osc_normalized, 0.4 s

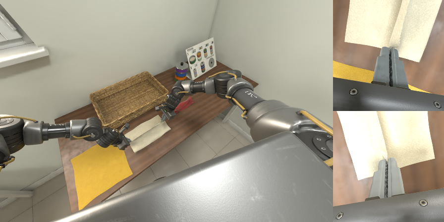R 544 -142 83, 3 34 -94, 96 27 13, 2. L 462 116 84, 22 -25 -94, -93 -35 -13, 2. Base. Camera 119 -24 787, 56 -19 -81, -32 -95 0

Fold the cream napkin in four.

[0.261, 0.059, -0.165, 0.017, 0.001, 0.003, 0.94, 0.257, 0.050, -0.159, 0.000, 0.000, 0.000, 0.94, 0.000, 0.000, 0.000]
